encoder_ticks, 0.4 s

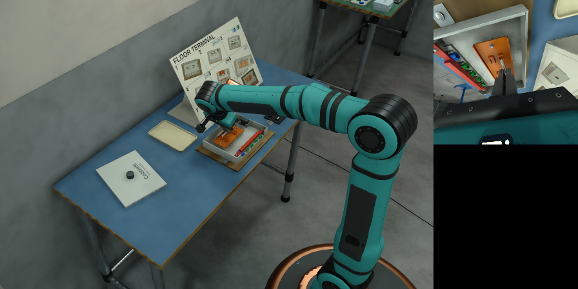R joints 9 1 113 -27 67 95, 624 -180 53, -2 -42 -91, 100 -5 0, 3. Camera 47 754 1010, 40 -61 -69, -83 -55 0
2146,2054,3332,1735,2805,3133,3

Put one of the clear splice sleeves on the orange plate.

2147,2056,3337,1734,2798,3135,0
